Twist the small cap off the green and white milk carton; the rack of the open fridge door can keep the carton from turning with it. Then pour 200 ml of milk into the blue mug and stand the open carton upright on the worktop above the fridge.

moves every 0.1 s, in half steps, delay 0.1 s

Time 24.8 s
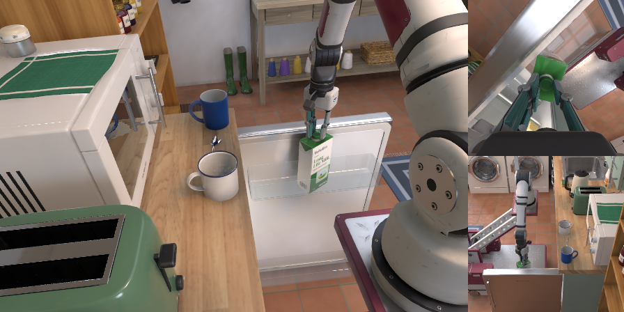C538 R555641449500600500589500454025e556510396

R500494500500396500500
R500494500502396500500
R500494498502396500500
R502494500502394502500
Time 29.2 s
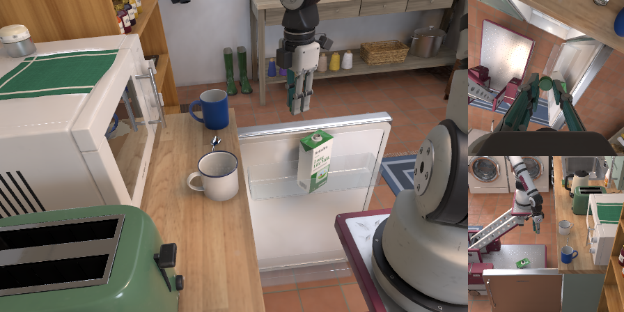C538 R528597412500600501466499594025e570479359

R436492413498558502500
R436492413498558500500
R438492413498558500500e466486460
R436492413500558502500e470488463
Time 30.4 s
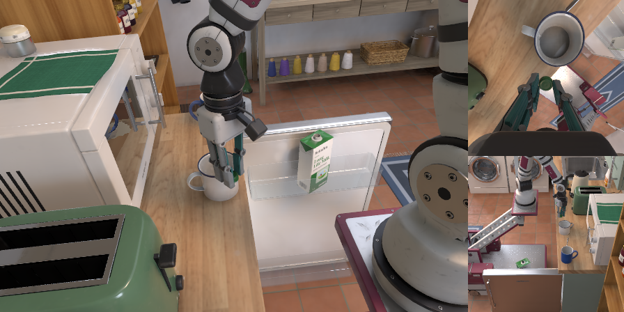C538 R492604364500600500576500566025e545476346

R493564488500510502500e450530536
R496558494e455530532
R498542496e463522520
R502524498e476514509
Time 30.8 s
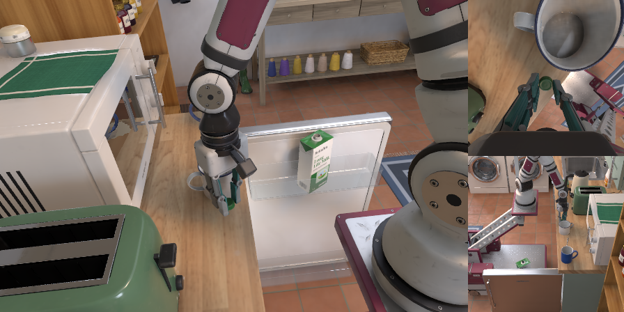C538 R490620360500600500582500557025e532483354

R502510500e488506503
Re498502502
hold
hold
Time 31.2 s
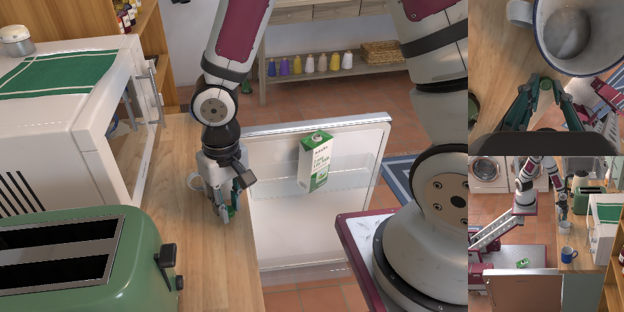C538 R490622360500600500582500557025e530484354

hold
R502502500
R502506500
R500506498
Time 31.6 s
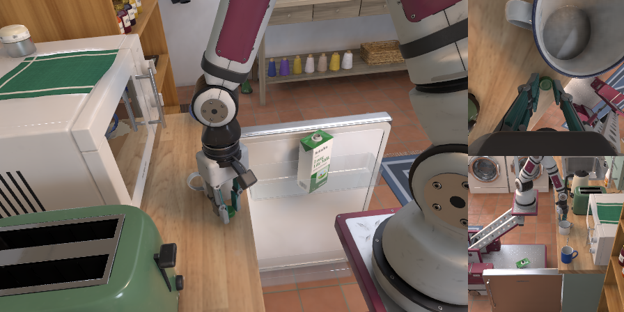C538 R490623360500600500582500557025e530484355

R500506498
R502506500
R502506500
R502506500
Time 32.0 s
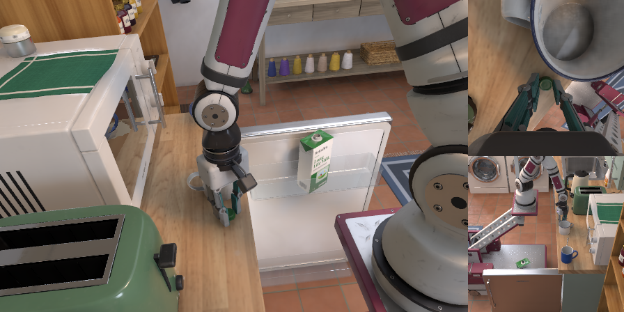C538 R490625360500600500582500557025e528485355

R500506500
R500506500
R502498500
hold
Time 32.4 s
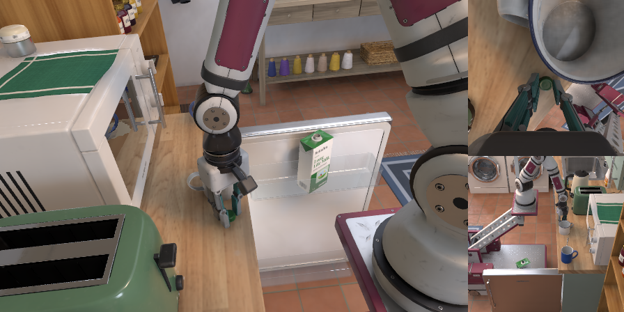C538 R490626360500600500582500557025e527485355

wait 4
R500498498500500500517
hold
hold
hold
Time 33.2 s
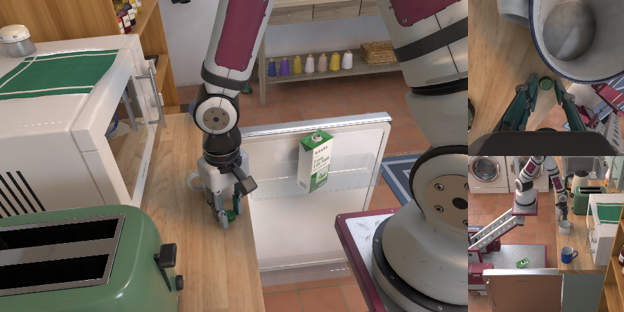C538 R490626360500600500582500557042e527485355

R500494500
R500486500
R502472500
R502452500
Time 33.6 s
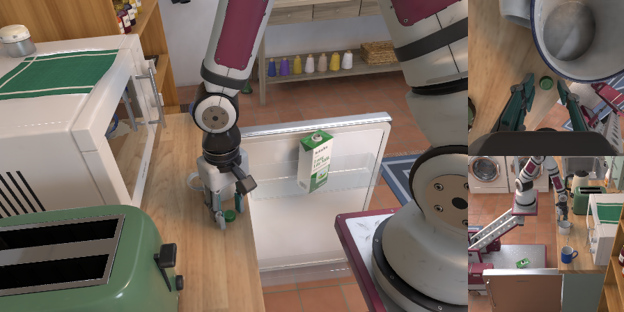C538 R490624360500600500582500557042e530484354

R504434502500502500505
R511416513502502500500
R523408525504500502511
R540418542506502504500
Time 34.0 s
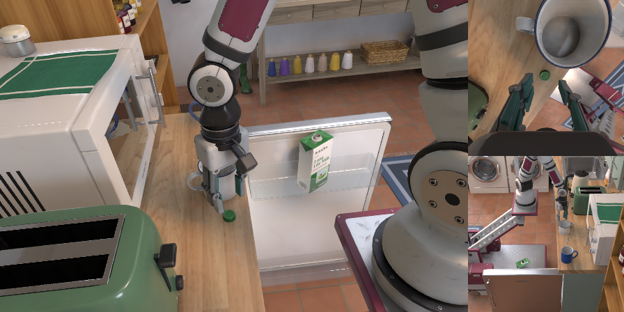C538 R491609362499600501582500557050e544476345

R555440558510502504508
R569466573512502505500
R573488579512504507506
R573500581514504507500
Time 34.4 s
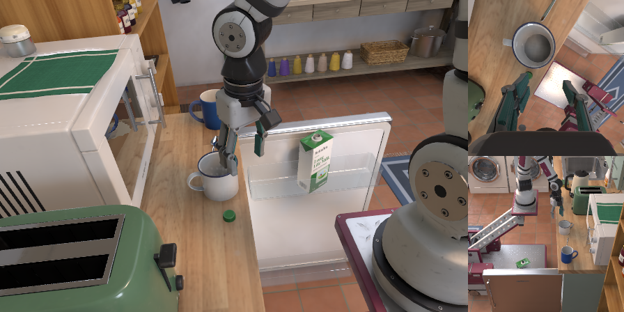C538 R503598376495599508583500555065e555472337

R573506579514504507507
R575510581514504507500
R575510579514504507507
R575508579516504509500
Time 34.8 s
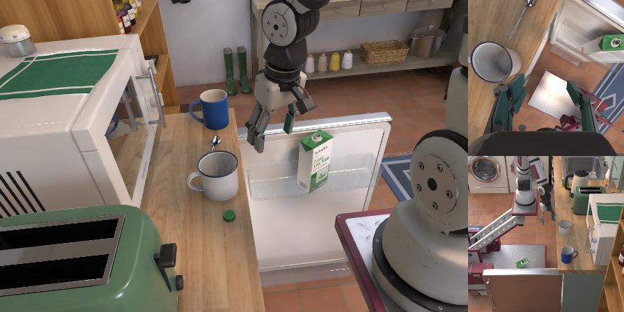C538 R519601393489598518585500553079e559472340

R575508579516504509506
R575510581514504507500
R575510581514504507507
R575508579514504507500
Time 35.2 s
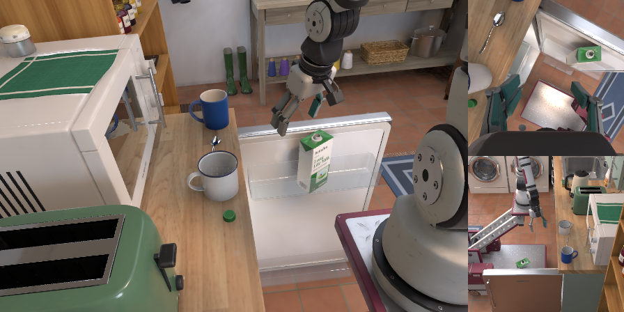C538 R534603411484595528586500550093e568474349

R575510579516504509507
R573516579518504509500
R569526573522504511505
R559544565527504513500
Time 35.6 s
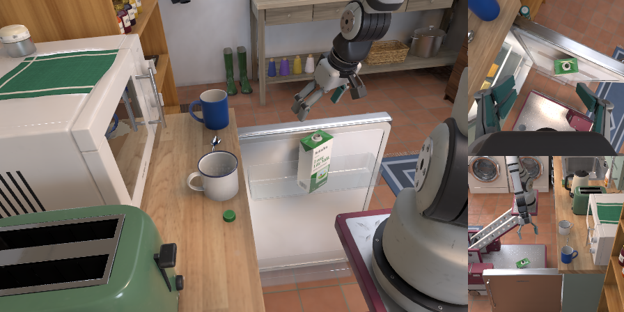C538 R550607428479590539588499548108e584481360

R550560552531504515500e581564570
R532572535533502517500e575578577
R519576519533502519504
R508580504535502518500
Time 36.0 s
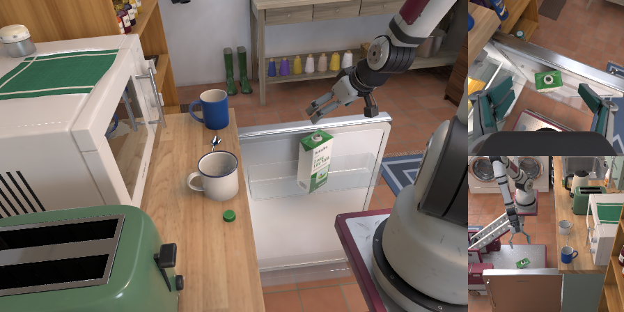C538 R560621439470576558589499546113e601497376

R504582496535502518500
R498586494535502518500
R498584494535502518500e580674558
R498584492533502517500e576684537
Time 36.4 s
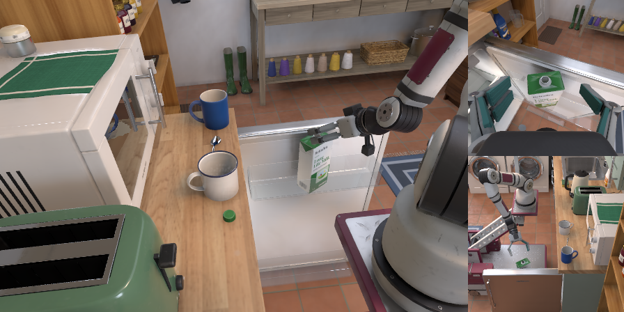C538 R561639439463555575589499545115e617529391

R500580492533502517503
R498570492529502515500
R496554492521502513500
R498538492516500509500
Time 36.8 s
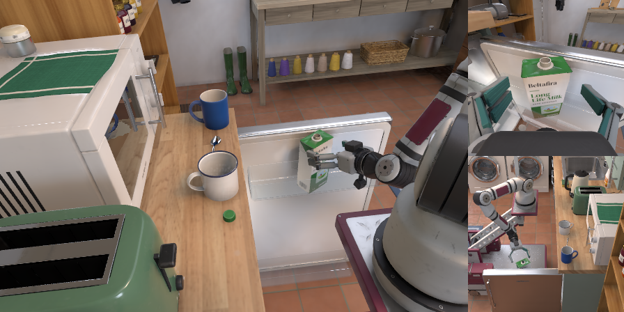C538 R561656438459533585590499543118e627561393

R498522494510500504500
R500508498
hold
hold
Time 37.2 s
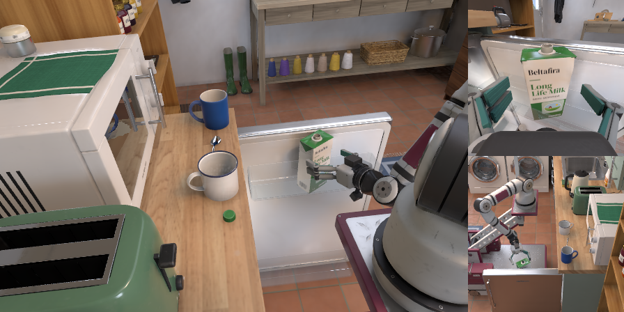C538 R561660437458526587590499543118e627568393

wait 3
R500498500
hold
R500498500
hold
hold
R498502506
R493510516
R487520527
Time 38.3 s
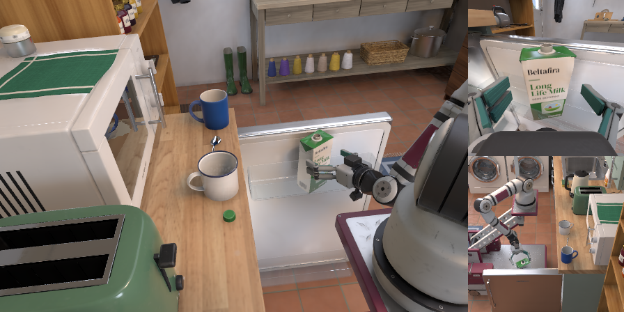C538 R560661438458526587590499543118e627568393

R482528537500500500497e483530511
R482530543
R484530541500500500496
R487522531
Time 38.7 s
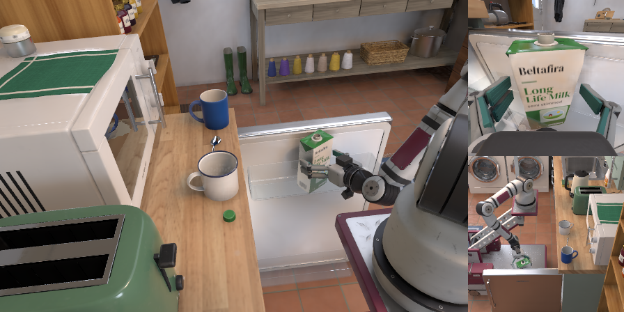C538 R557667446458526587590499543115e623573396

R491514518
R498504508
hold
hold
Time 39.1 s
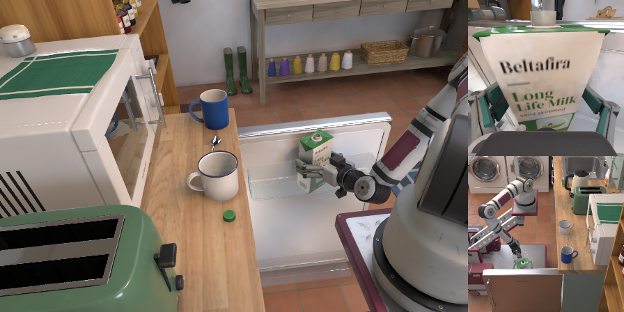C538 R555671451458526587590500543114e620577398

R500498498500500500462
hold
hold
hold
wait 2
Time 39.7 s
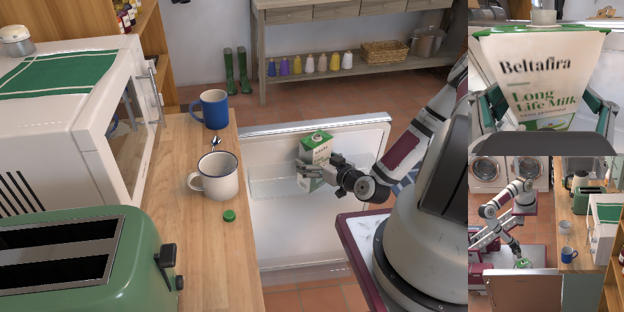C538 R555671451458526587590500543098e620577398

hold
R500498498
hold
hold
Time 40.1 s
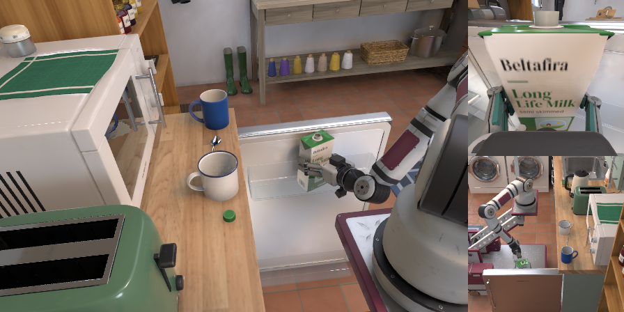C538 R555671451459526587590499543087e620577398

R500492498500504502500
R500486496500508502500
R500470498500514500500
R502456498500518500500
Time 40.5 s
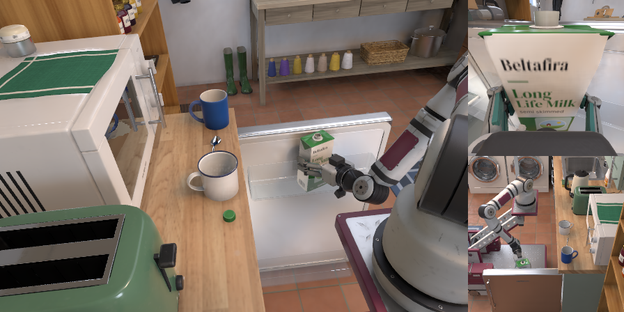C538 R555670450461526588591500541087e620577398

R502440496502516500500e508472496
R502428494502512500500
R500410492502508502500
R498400492502502502500e510418490
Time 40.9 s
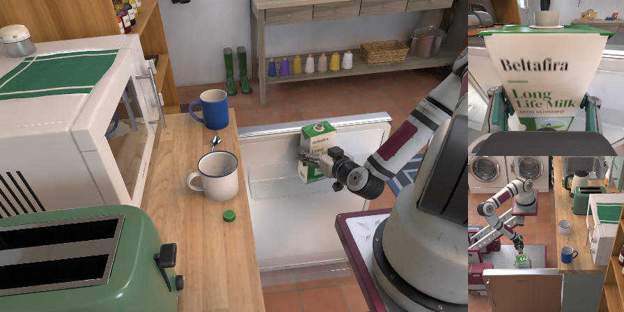C538 R555659450472527592595499530087e621570398

R494394492502494500500e511406482
R488390491502488500500e505394478
R482392491502482500500e501390472
R474394493502478500500e497388466
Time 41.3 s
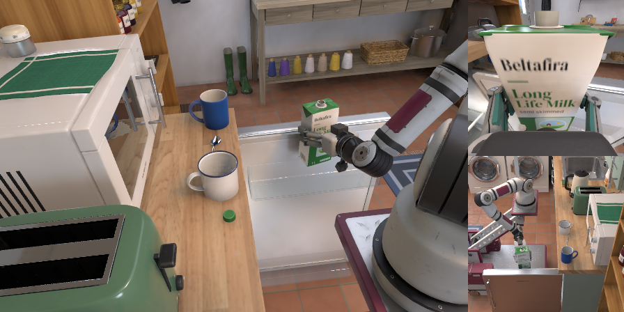C538 R554635448467527591594500534087e623543393

R472392491502476500500e494388458
R472392491500476500500e490388448
R466398491500472500500e488398443
R460402490502466500500e491412442
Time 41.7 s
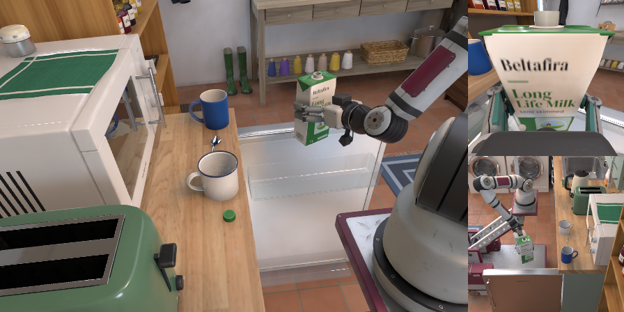C538 R547613446452527583587500550087e621519382

R456418490502464500500e496440450
R456436492502464500500
R454448492502464500500
R454456492502464500500
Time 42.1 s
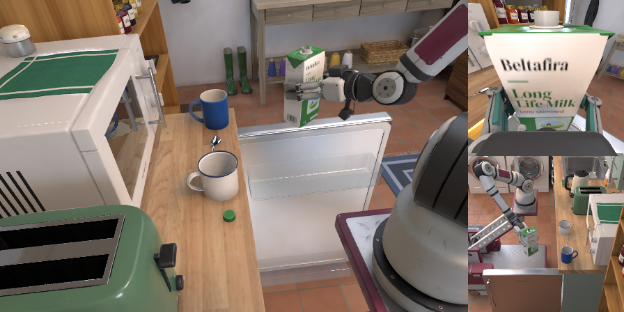C538 R538599444434527570572500569087e621510375

R452466494502466500500
R452472494502464500500
R452476494502464500500e509526514
R456480494500468500500e497520520
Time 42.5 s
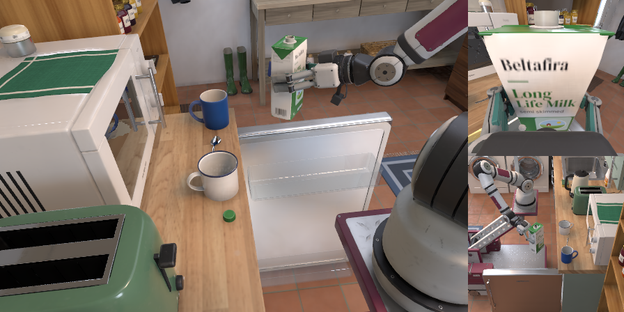C538 R526591442415526546548500588087e623512374

R462486494500472500500
R468490495500476500500
R478492497500484500500
R486492497500490500500
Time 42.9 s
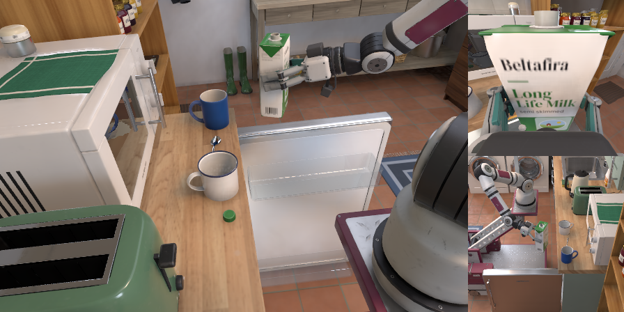C538 R518589441408527528529500596087e618512379

hold
hold
hold
hold
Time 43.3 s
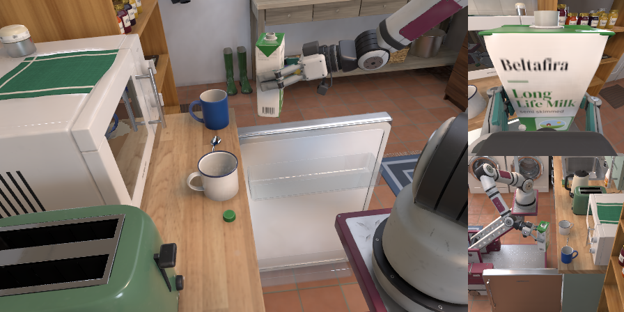C538 R517589441407527526527500596087e617512380

hold
hold
R500494496
hold
